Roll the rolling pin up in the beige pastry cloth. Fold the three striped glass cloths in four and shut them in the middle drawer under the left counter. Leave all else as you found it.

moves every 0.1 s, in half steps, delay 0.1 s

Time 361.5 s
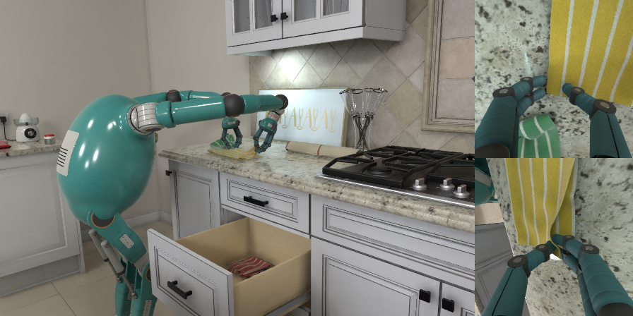C512 R518573681454588487575546548000t500496646i512504647m488504648e491523639 L487579735508600499415506448025t500522645i512479647m488479647e412518763

L496500497t500495500i500506500
L496500497499500503500t500495500m500505500
L497498499499500503500t500495500i500506500m500506500
L497498499499500503500t500495500i500506500m500505500
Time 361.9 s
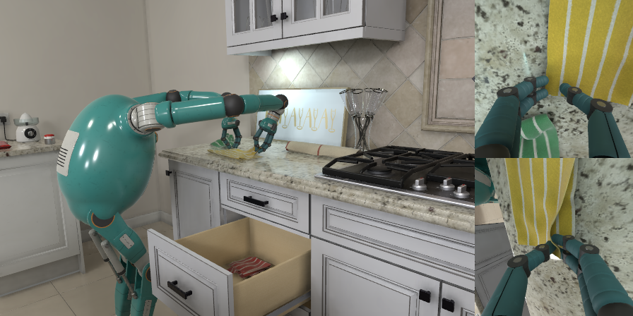C512 R518573681454588487575546548000t500496646i512504647m488504648e491523639 L487579735506600498415504448016t500517645i512484647m488484647e412518763

L496498500499500503500t500495500i500506500m500506500
L496498497t500495500i500506500m500506500
L496498497496500502500t500495500i500506500m500506500
L494498497t500495500i500506500m500506500
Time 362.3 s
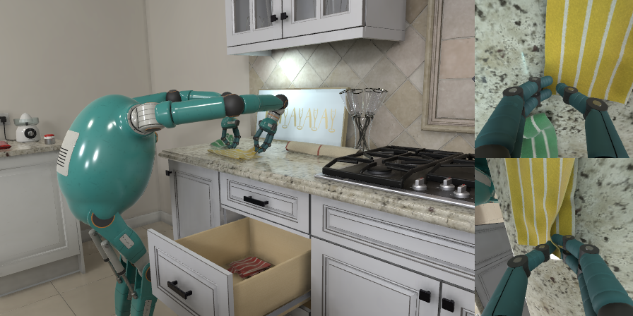C512 R518573681454588487575546548000t500496646i512504647m488504648e491523639 L486579735505600497415502448003t500511645i512491647m488490647e412518762

L494498497499500503500t500495500
Lt500498499i500503499m500503499
Lt500493497i500506497m500506497
Lt500489495i500509496m500510496
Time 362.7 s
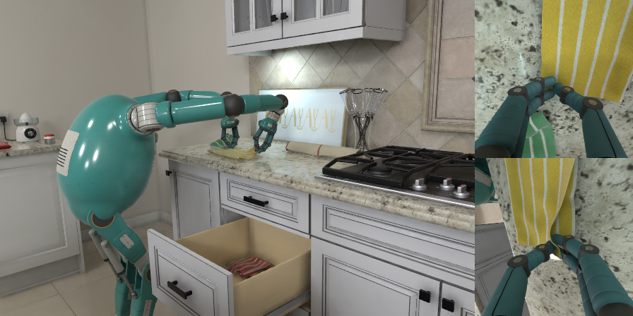C512 R518573681454588487575546548000t500496646i512504647m488504648e491523639 L485578734503600496415501448000t500507645i512496647m488495647e412518763

Lt500486493i500511495m500512495
hold
Lt500489495i500509496m500509496
Lt500490495i500508496m500508496
hold
Lt500491496i500507497m500507497
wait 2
Lt500493496i500506497m500506497
Lt500494497i500505498m500505498
hold
Lt500492496i500506497m500506497
Lm500506497
R501504502500498496500 L500496500t500493497
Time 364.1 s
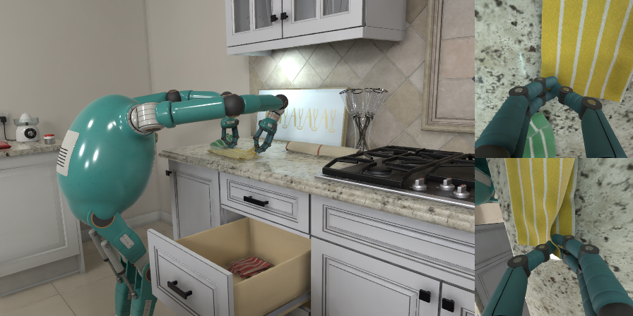C512 R518573681454588487575546548000t500496646i512504647m488504648e491523639 L485579734503600496415501448000t500504644i512497646m488498646e412518763

R502510504502498490500 L500492500t500492496
R502512504501496486500 L500488500
R501512502501496486500 L500486500
R501510502502498487500 L500488500m500506497
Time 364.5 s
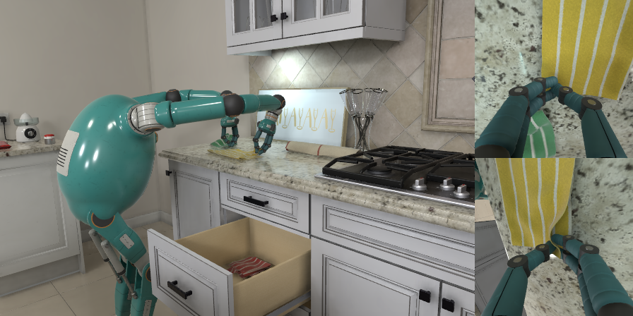C512 R518575682462591486577540550000t500496646i512504647m488504648e491523636 L485577734503600496415501448000t500504644i512498646m488498646e412518762

R502510504501498488500 L500492500
R501506502501498493500 L500496500
hold
hold
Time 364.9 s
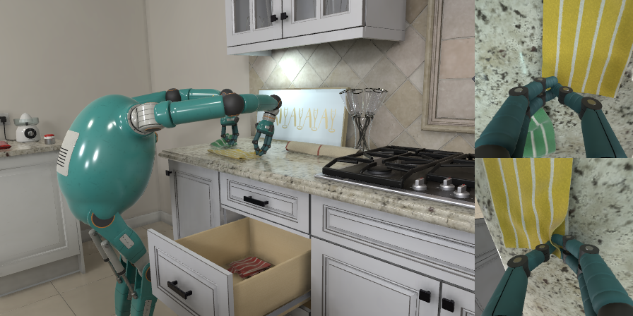C512 R519577682468594486579535551000t500496646i512504647m488504648e491522633 L485575734503600496415501448000t500504644i512498646m488498646e412517762

hold
L501498502
R504500503t500512493i500490495m500490495 L498488501501500502500t500495497i500503498m500503498
R507502505t500497498i500505498m500504498 L494474501504500503500t500508500i500491500m500491500
R508502507t500480499i500519499m500519499 L488460504505498504500t500518501i500486500m500479501
R508502507t500477500i500520499m500519499 L484450508505496504500t500519502i500479501m500481501
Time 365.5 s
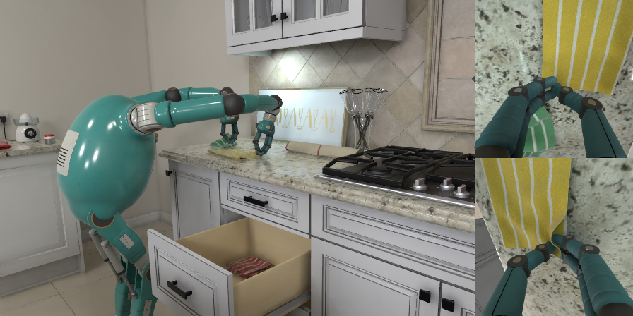C512 R519577683468594486579534551000t500495645i512505647m488505647e491523634 L484572734502600497415500448000t500505644i512496646m488496646e412515762

R509500509500500496500t500477500i500521500m500521500 L478450514504494503500t500518501i500481501m500482501
R509500509500498491500t500489500i500512500 L472454519501490502500m500490500
R508500507502498490500t500496500i500506501m500511501 L467460524500490500500
R507500505502498490500m500509501e499488494 L463462529500490500500
